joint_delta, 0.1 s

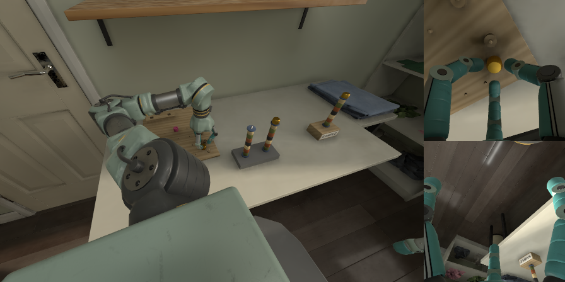R joints 117 18 -103 100 -96 98 138, 450 -34 227, 0 0 -100, 0 100 0, 142, tips 0 -82 147, 71 41 147, -71 41 147. L joints 121 117 -118 125 -142 120 -42, 204 537 47, 0 0 -100, 98 -19 0, 33, tips 0 24 147, 22 -12 146, -21 -12 146. Torso joints 254. Base. Head 67 46. Camera 55 77 551, 27 64 -72, 92 -38 0

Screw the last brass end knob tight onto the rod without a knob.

L480499473493517435534499t500500500i500500500m500500500 B500500500 E499500
